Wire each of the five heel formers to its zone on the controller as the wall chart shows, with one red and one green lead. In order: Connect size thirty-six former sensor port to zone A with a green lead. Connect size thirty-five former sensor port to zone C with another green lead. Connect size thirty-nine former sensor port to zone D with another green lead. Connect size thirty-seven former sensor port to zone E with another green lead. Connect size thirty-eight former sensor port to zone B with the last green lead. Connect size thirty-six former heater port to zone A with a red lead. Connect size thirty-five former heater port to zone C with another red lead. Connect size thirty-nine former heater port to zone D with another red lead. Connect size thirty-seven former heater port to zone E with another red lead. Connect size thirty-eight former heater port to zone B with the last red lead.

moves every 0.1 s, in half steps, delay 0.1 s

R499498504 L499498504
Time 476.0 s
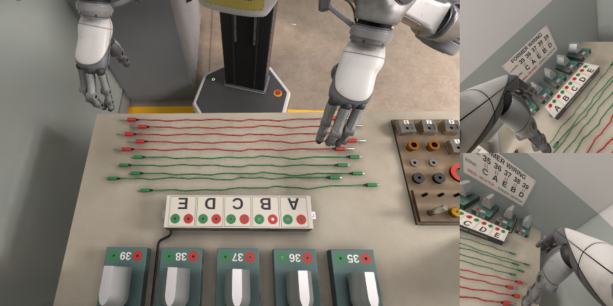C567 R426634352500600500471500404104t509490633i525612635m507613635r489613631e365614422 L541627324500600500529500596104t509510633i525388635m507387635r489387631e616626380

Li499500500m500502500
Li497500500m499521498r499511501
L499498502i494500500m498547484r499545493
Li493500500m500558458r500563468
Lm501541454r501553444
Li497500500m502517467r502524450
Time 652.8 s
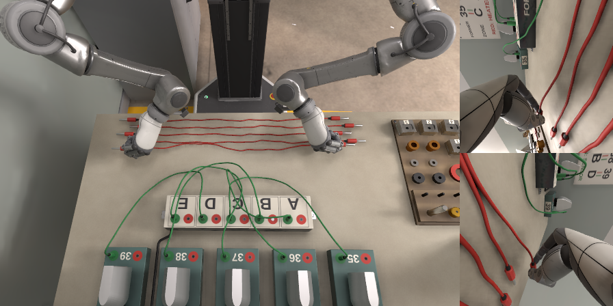C567 R410700341418558502498500400003t516536634i517563635m507548571r489545563e390606368 L569699340582557499502499600002t516463635i517438637m507453575r489456566e606632380

hold
R506490500501498498500t500506499i501493498e506488493 L498492499499500504500t502488497i502511497m500500498e500490494
R524474490503498490500t500507499m500500499r500500499 L495478488498500508500t502487496i502512496m500500497r500499498
R543454481503496482500t500507498m500500498r500501498 L493462479498498514500t502488496m500500497r500499497
R557438477505496476500t500508498i501492498m500500497 L491450473496496520500t502488496i502513496m500499497
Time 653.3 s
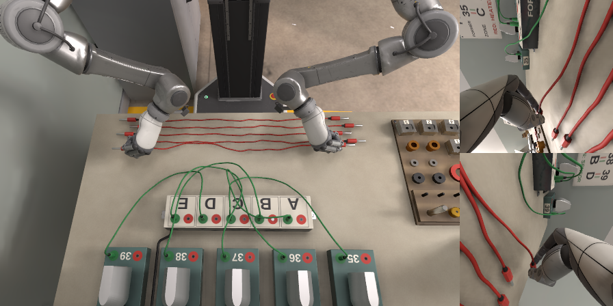C567 R414696339421561502499501400002t516537634i517563635m507548571r489545563e390601367 L568696338580561498502501600002t516463635i517438637m507452571r489455563e608629379

R564430473505496474500t500508498r500501498e494438492 L489440466495496524500t502488496r500499498
R567428469504496472500t500507498e500440492 L488436461495496524500t502488496m500499498
R574432467504494472500t500508498e502444492 L487436457495496526500
R576440466503494474500 L487442451497496526500
R578448466503496474500 L486446448497496524500e508462488
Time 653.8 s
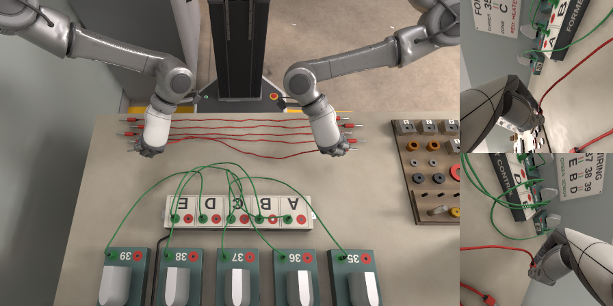C567 R433679330439579501505505400002t516537634i517562635m507548568r489546561e390586365 L564681327564577499497504600002t516463635i517438637m507451568r489454561e614619378

R574460467506494473500 L487454451495496524500
R572470467505494468500t500508497 L488464455495496526500
R575478465506494466500t501510497i502491496e508494494 L490474462495496526500t502488497r500500499
R581482463506494466500t501512496i502488495e517498490 L493480467495496526500t502488497
R588486461504494466500t501514496i502487495e519506491 L495482465495496526500t502488497
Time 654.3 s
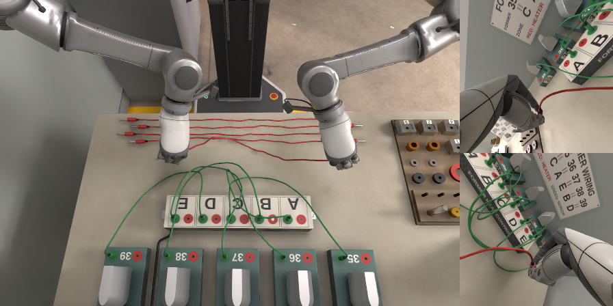C567 R455671321463593503512508401002t516537634i518562635m507548568r489546561e393582363 L560672314544590498492506599002t516463635i517438637m507451568r489454560e616613377

R591490459504494466500t501516495i502485495e524516488 L496484463494496527500t502486496i502514495
R591490459506492466500t501518494i503483494e529520485 L493486460494496527500t502488496i502512496
R589488459506494466500t501518494i503482493e531520486 L491486458495496526500t502486496i502514495
R587490458504494466500t501518494m500501500e533526487 L491488458495496526500t502487496i502513496
R587490458504494466500t501518494e535528487 L492488456494496527500t502485496i503515495
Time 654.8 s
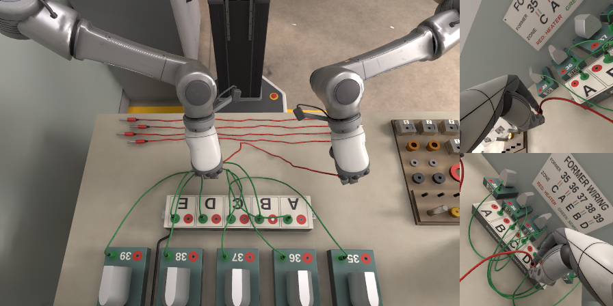C567 R479668310489599507519509402001t516538634i517562635m507548568r489546561e399584360 L557669304523597496486507599002t516463635i517438637m507451568r489454560e618613378

R587492458504494466500t501518494e539530486 L492490454494496527500t502483495i503517494
R589494459504494466500t501518494 L492492454495494526500t502481494i503520493
R589492459504494466500t501518494 L490490454495494526500t503479492i503522491
R589492459503496468500t501518493 L488490455494496527500t503477491i504524490
R589494459505496468500t501518493 L490490455494496527500t503477491
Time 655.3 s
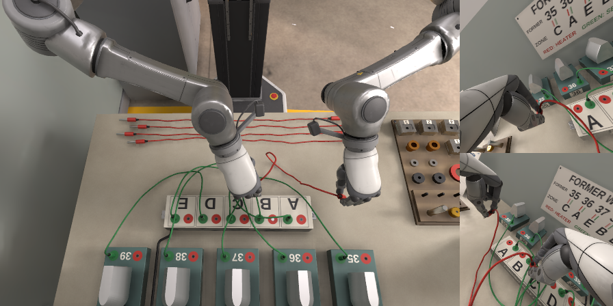C567 R505665298519597512528507404002t516538634i517562635m507549568r489546561e410592356 L554667290499600493480506598002t516462635i517438637m507451568r489454560e618614379

R584498462505494468500t501518494e565532492 L492490456495496526500t503478492e488506492
R571508464503496470500t501518494e562532495 L490490455495496526500t503478492e484506489
R557522468501496473500t501518494 L488490455494496527500e482512491
R545540473503496476500t501518494 L489492457495496526500i496524489e482514491
R536552477502498480500t501518494 L493492460494496521500
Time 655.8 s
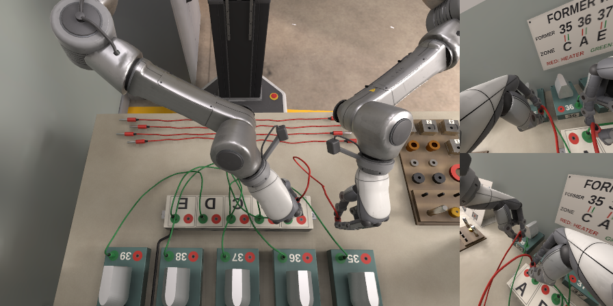C567 R528666288544588519534503406002t516538634i517562635m507549568r489546561e427599354 L551665277474596489475504597000t517461634i526439637m507451568r489454560e615616377

R523556486499500487500t501518493 L491492466494496519500t506478492
R510550495500500494500t501518493 L491492473495496517500t506479493i502521492
R500542500t501518493 L493494479496496513500t505485495i502514495r500499500
R497530503t501518494 L494496486497498510500t506488497i502511497
R496514505t500516495i503483493 Lt506488496
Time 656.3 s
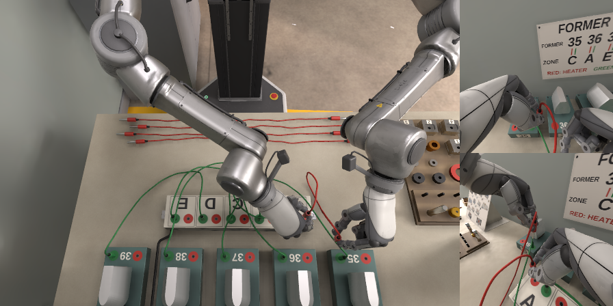C567 R535680283553582521536501407001t517538634i517562635m507549568r489546561e438610356 L548663267457589484471502596002t516462635i517438637m507451568r489453560e611619375

Rt500510497i502489496r500500499 Lt505488496i502512496
Rt499507498i501493497 Lt505488497i502513496
Rt499507498 Lt505489497
Rt499508498 Lt505488497
Rt499508498 Lt505488497
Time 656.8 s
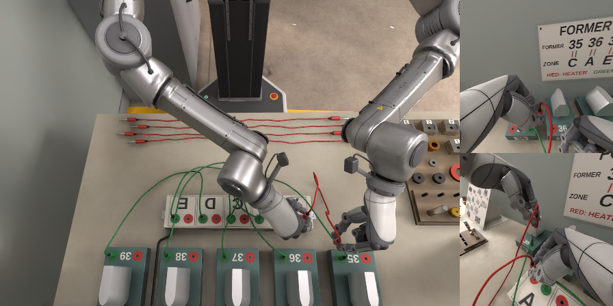C567 R535681283553582521536501407003t516537634i517562634m507549568r489546560e439610356 L548663266456588484471503596002t516462635i517437637m507451568r489453560e611619376

R495496509t499508498 L497498503t505488497
Rt499508498 Lt505489497
Rt499508498i501493498 Lt505489497
Rt499508497 L497496503t505489497
Rt499508497 Lt505489497
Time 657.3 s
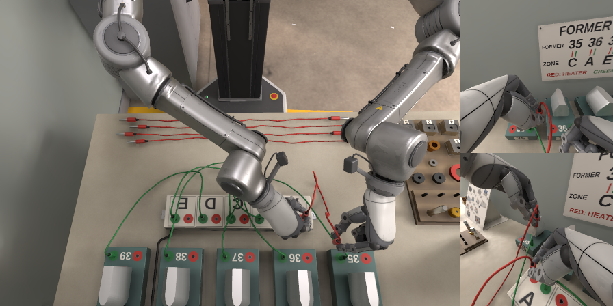C567 R534681284553582521536501407003t516537634i517562635m507549568r489546560e438610356 L548663266456588484471503596002t516462635i517437637m507451568r489453560e611619376

Rt499508498 Lt505489497
Rt499508498 Lt506489497
Rt499508498 Lt506489497
Rt499508498 Lt506489497
R494498505503500497500t499508498 Lt506489497
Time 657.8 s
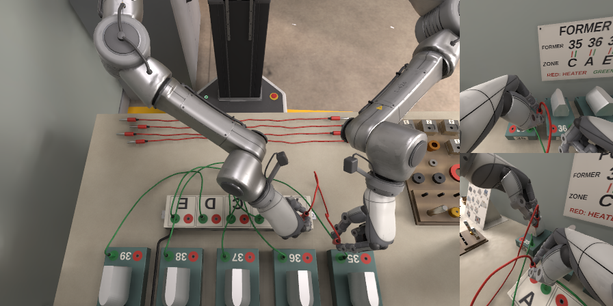C567 R534681284553582521536501407003t516537634i517562635m507549568r489546560e438610356 L548663266456588484471503596002t516462635i517437637m507451568r489453560e611619376

R495500503508500494500t499508498 Lt506489497
R498500501509502492500t499508498e518500501 Lt506489497
R497500503506500493500t500509497i502491497 Lt506489497
R495500503t499508498i501492498 Lt506489497
R496504505t499508498 Lt506489497
